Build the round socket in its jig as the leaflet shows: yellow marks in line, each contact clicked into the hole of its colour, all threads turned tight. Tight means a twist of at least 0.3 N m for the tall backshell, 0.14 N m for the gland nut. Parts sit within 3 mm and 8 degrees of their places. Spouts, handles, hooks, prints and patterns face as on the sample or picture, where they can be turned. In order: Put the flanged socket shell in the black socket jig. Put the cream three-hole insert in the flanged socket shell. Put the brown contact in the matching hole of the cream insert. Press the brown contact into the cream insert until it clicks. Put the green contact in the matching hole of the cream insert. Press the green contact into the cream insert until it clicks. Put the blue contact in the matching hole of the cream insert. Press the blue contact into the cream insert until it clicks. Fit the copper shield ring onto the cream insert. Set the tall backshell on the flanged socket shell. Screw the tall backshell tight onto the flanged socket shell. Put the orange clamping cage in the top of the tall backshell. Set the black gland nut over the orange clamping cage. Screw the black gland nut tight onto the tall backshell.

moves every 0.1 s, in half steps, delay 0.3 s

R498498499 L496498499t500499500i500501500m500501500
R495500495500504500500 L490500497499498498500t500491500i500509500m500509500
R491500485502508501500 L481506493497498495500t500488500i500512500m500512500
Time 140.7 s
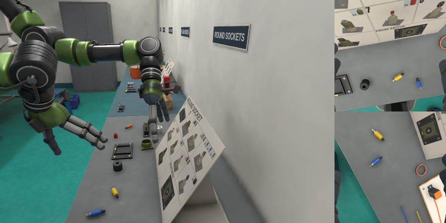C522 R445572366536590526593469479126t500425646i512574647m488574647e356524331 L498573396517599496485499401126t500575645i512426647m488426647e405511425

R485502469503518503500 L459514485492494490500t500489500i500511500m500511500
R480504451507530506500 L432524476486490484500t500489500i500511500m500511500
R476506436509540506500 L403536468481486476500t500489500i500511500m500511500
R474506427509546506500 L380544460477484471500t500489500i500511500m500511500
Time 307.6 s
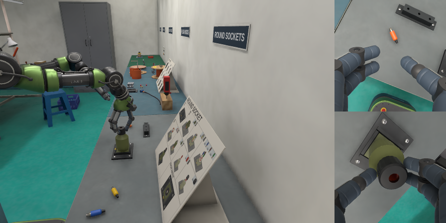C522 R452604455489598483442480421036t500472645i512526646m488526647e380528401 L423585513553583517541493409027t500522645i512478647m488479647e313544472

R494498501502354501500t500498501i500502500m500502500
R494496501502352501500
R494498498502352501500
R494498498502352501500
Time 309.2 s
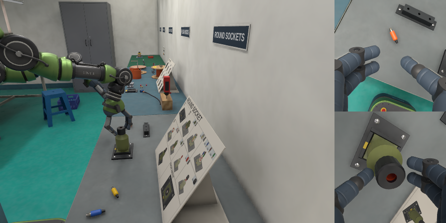C522 R452604455512598517559479578043t500469646i512529646m488530647e390517410 L423585513553583517541493409027t500522645i512478647m488479647e313544472

R502496497498354499500
R502498497498372499500
R502496497498396499500
R500498497498432499500
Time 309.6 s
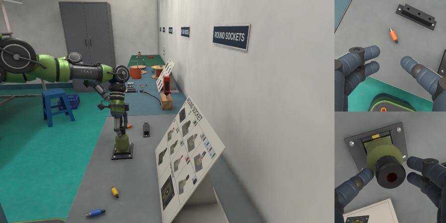C522 R452604455496598521485479597043t500469646i512529646m488530647e387520409 L423585513553583517541493409027t500522645i512478647m488479647e313544472

hold
hold
hold
hold
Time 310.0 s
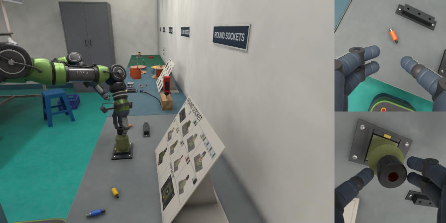C522 R453604454488598516444480580043t500469646i512529646m488530647e385522408 L423585513553583517541493409027t500522645i512478647m488479647e313544472

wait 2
R498500496t500505500i500496500m500496500
R498502496m500495500
Rt500506500i500495500m500495500
Rt500506500i500496500m500495500
R498498499t500506500i500496500m500495500
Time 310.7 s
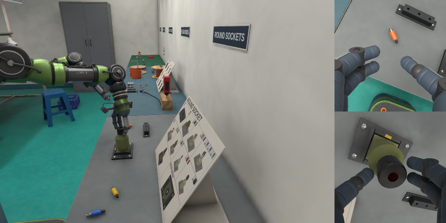C522 R453604454487598515442480579039t500472646i512528646m488528647e384523407 L423585513553583517541493409027t500522645i512478647m488479647e313544472

R498498499500504500500t500501500i500500501m500499500
R497498498500524500500t500507498i500495499m500495499
R496498499502552501500t500514495i500490497m500490497
R494498498502588501500t500519492i500486495m500486495
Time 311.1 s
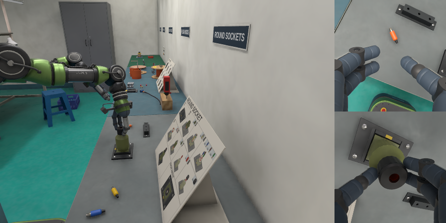C522 R453604454487598515442480579031t500476646i512525647m488524647e384523407 L423585513553583517541493409027t500522645i512478647m488479647e313544472

R494498498500618500500t500518493
R494498498500636500500i500486496m500486496
R492498497500644500500
R494498498500646500500
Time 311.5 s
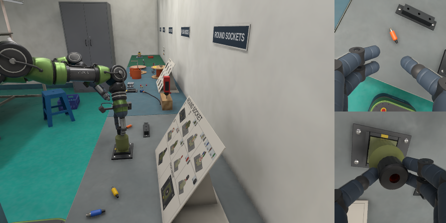C522 R452604454492598519468479592028t500478645i512524646m488523647e385521408 L423585513553583517541493409027t500522645i512478647m488479647e313544472

R494498498500648500500
R494498501499648502500
R496498502502648501500
R496498502502648501500
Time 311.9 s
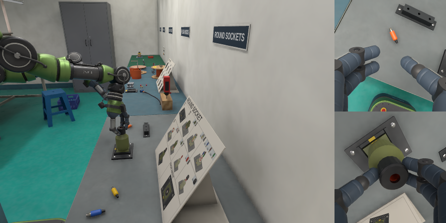C522 R452604454511598518551479584028t500478645i512523646m488523647e390517410 L423585513553583517541493409027t500522645i512478647m488479647e313544472

R496498502502650501500
R498498503502650501500
R499498504502650501500
R500498503502650501500
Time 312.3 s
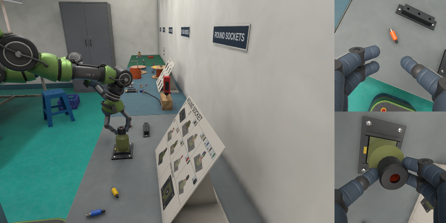C522 R452604455520598506593479531028t500478645i512523646m488523647e391517409 L423585513553583517541493409027t500522645i512478647m488479647e313544472

R500498503503648500500
R502498501503648500500
R502500501503646500500
R502500501503630500500
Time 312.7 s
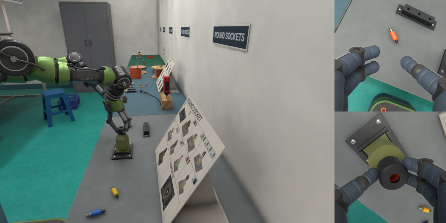C522 R452604455518598490586479453028t500478645i512523646m488523647e389520406 L423585513553583517541493409027t500522645i512478647m488479647e313544472

R502500501501606498500
R500500500501576498500
R500500500501550498500
R500500497501536498500
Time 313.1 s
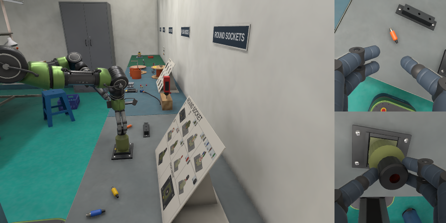C522 R452604455505598480523479405028t500478645i512523646m488523647e384525402 L423585513553583517541493409027t500522645i512478647m488479647e313544472

R500500497500528500500
R500500497500526500500
R500500497500524500500
R500500497501520498500
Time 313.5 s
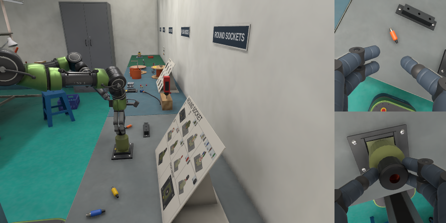C522 R452604456500598480499480402028t500478645i512523646m488523647e383526401 L423585513553583517541493409027t500522645i512478647m488479647e313544472

R500500497501516498500
R500500497500512500500
R500500497500512500500
R500500497500510500500
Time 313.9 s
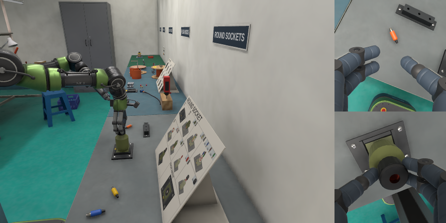C522 R452605456498598480488480403028t500478645i512523646m488523647e382527401 L423585513553583517541493409027t500522645i512478647m488479647e313544472

R500500497500510500500
R500500497500510500500t500516495m500485495
R500500497500510500500
R500500497501510498500
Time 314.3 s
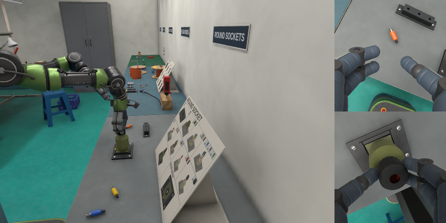C522 R452605456497598480483480404028t500478645i512523646m488523647e382527401 L423585513553583517541493409027t500522645i512478647m488479647e313544472

R500500497501510498500
R500500497501510498500
R500500497500510500500
R498500499500510500500
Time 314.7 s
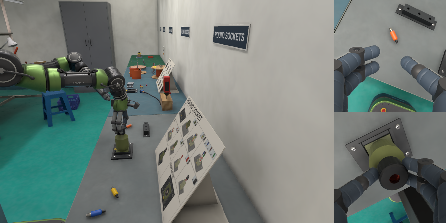C522 R452605455496598480479480404029t500477645i512523646m488523647e382527401 L423585513553583517541493409027t500522645i512478647m488479647e313544472

R498500499498510499500
R498498499500498500500
hold
hold
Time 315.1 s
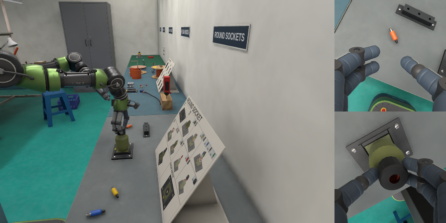C522 R452604455495598481475480405029t500477645i512523646m488524647e382527401 L423585513553583517541493409027t500522645i512478647m488479647e313544472

hold
hold
Rt500509498i500493498m500492498
Rt500500499i500499500m500499500
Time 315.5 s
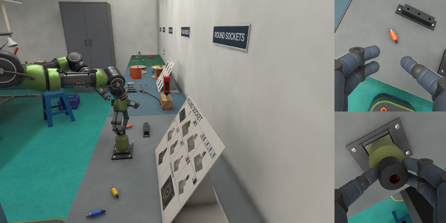C522 R452604456495598481477480405029t500477645i512523646m488524647e382527401 L423585513553583517541493409027t500522645i512478647m488479647e313544472

Rt500499500i500501500m500501500
Rt500497500i500503500m500503500
Rt500497500i500504500m500504500
Rt500494500i500505500m500505500
Rm500503500
Ri500502500
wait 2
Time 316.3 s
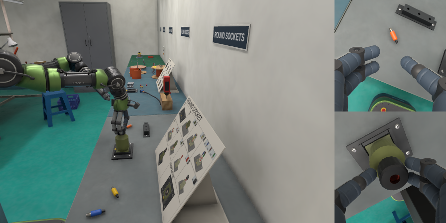C522 R452604456495598481476480405038t500472645i512528647m488528647e382527401 L423585513553583517541493409027t500522645i512478647m488479647e313544472

R498494496
R498484496
R498464496501500498500
R495440497
R485420490507498493500
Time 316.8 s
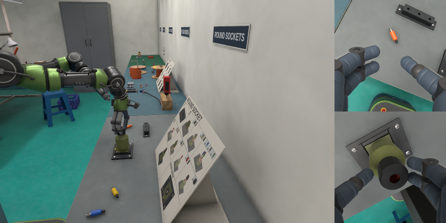C522 R452604455495598480476480405043t500469645i512530647m488530647e381527401 L423585513553583517541493409027t500522645i512478647m488479647e313544472

R469408478515496486500
R452412464522494479500
R440428453527492472500
R433448446532490468500
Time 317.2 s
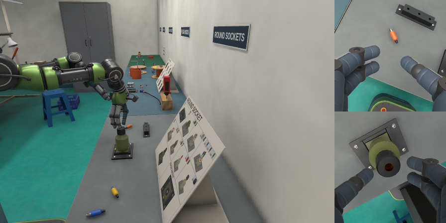C522 R451593455499599484476484404043t500469645i512530647m488530647e376531397 L423585513553583517541493409027t500522645i512478647m488479647e313544472

R431466445533488467500
R431476445533488467500
R432480448533486467500
R432480448533486467500
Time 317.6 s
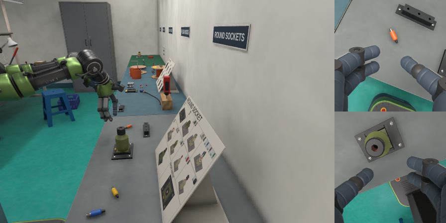C522 R442584448515599500480503402043t500469645i512530647m488530647e358541384 L423585513553583517541493409027t500522645i512478647m488479647e313544472

R433478449533484470500
R442478454528486473500
R454480465522488479500
R470484477515492486500
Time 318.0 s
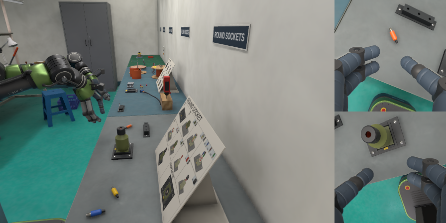C522 R432580440531593519490523403043t500469645i512530647m488530647e338544370 L423585513553583517541493409027t500522645i512478647m488479647e313544472

hold
hold
hold
hold
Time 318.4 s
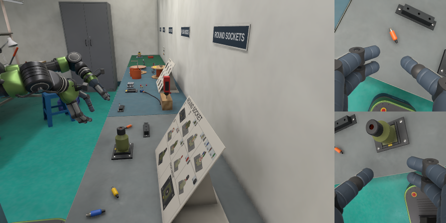C522 R426577436539587531498534406043t500469645i512530647m488530647e327544365 L423585513553583517541493409027t500522645i512478647m488479647e313544472

hold
hold
hold
hold
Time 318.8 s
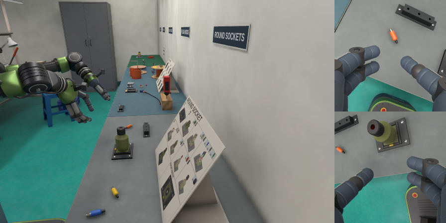C522 R426577436539587531499534406043t500469645i512530647m488530647e327544365 L423585513553583517541493409027t500522645i512478647m488479647e313544472

hold
hold
hold
hold
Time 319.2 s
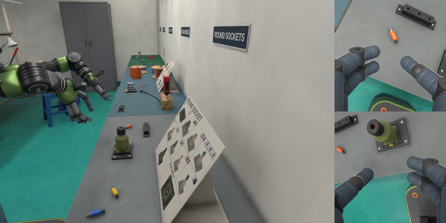C522 R426577436539587531499534406043t500469645i512530647m488530647e327544365 L423585513553583517541493409027t500522645i512478647m488479647e313544472

hold
hold
hold
hold
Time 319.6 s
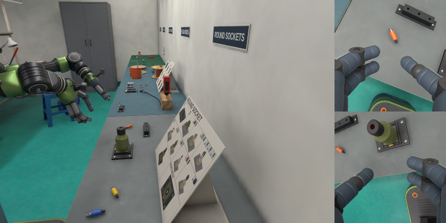C522 R426577436539587531499534406043t500469645i512530647m488530647e327544365 L423585513553583517541493409027t500522645i512478647m488479647e313544472

done
